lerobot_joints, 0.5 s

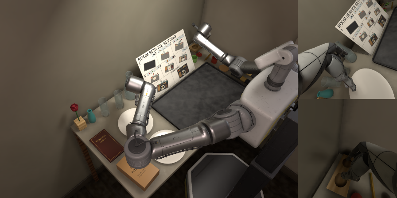R joints 39 24 -5 70 -9 -91 98, 760 -479 60, 34 6 -94, 3 -100 -5, 29, tips 13 19 134, 16 82 136, 6 47 80, -11 44 71. L joints 49 80 -48 125 72 -55 27, 602 294 194, 0 0 -100, -83 55 0, 104, tips 9 10 133, 25 -112 135, 6 -113 135, -11 -113 131. Torso joints 726. Base. Camera -105 870 1282, 45 -43 -78, -69 -72 0
{"right_j1.pos": 39.1, "right_j2.pos": 24.0, "right_j3.pos": -4.9, "right_j4.pos": 69.8, "right_j5.pos": -9.3, "right_j6.pos": -91.2, "right_j7.pos": 97.9, "right_grip.pos": 28, "right_thumb_x.pos": 13.4, "right_thumb_y.pos": 19.3, "right_thumb_z.pos": 134.0, "right_index_x.pos": 16.1, "right_index_y.pos": 81.8, "right_index_z.pos": 135.5, "right_middle_x.pos": 6.5, "right_middle_y.pos": 46.8, "right_middle_z.pos": 80.5, "right_ring_x.pos": -10.6, "right_ring_y.pos": 43.5, "right_ring_z.pos": 71.3, "left_j1.pos": 49.0, "left_j2.pos": 79.6, "left_j3.pos": -48.4, "left_j4.pos": 124.6, "left_j5.pos": 71.5, "left_j6.pos": -54.9, "left_j7.pos": 26.8, "left_grip.pos": 100, "left_thumb_x.pos": 8.8, "left_thumb_y.pos": 9.9, "left_thumb_z.pos": 133.1, "left_index_x.pos": 24.9, "left_index_y.pos": -112.4, "left_index_z.pos": 134.9, "left_middle_x.pos": 6.5, "left_middle_y.pos": -112.6, "left_middle_z.pos": 135.3, "left_ring_x.pos": -11.3, "left_ring_y.pos": -113.2, "left_ring_z.pos": 131.3, "t1.pos": 726.3, "forward.pos": 0.0, "left.pos": 0.0, "turn_left.pos": 0.0}

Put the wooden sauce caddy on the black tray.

{"right_j1.pos": 37.7, "right_j2.pos": 23.1, "right_j3.pos": -5.5, "right_j4.pos": 67.2, "right_j5.pos": -10.0, "right_j6.pos": -87.6, "right_j7.pos": 99.5, "right_grip.pos": 28, "right_thumb_x.pos": 13.5, "right_thumb_y.pos": 18.7, "right_thumb_z.pos": 133.9, "right_index_x.pos": 15.8, "right_index_y.pos": 81.8, "right_index_z.pos": 135.5, "right_middle_x.pos": 6.4, "right_middle_y.pos": 47.2, "right_middle_z.pos": 80.5, "right_ring_x.pos": -10.6, "right_ring_y.pos": 42.8, "right_ring_z.pos": 71.4, "left_j1.pos": 49.0, "left_j2.pos": 79.6, "left_j3.pos": -48.4, "left_j4.pos": 124.6, "left_j5.pos": 71.5, "left_j6.pos": -54.9, "left_j7.pos": 26.8, "left_grip.pos": 100, "left_thumb_x.pos": 8.8, "left_thumb_y.pos": 9.9, "left_thumb_z.pos": 133.1, "left_index_x.pos": 24.9, "left_index_y.pos": -112.4, "left_index_z.pos": 134.9, "left_middle_x.pos": 6.5, "left_middle_y.pos": -112.6, "left_middle_z.pos": 135.3, "left_ring_x.pos": -11.3, "left_ring_y.pos": -113.2, "left_ring_z.pos": 131.3, "t1.pos": 726.3, "forward.pos": 0.0, "left.pos": -0.1, "turn_left.pos": 0.0}
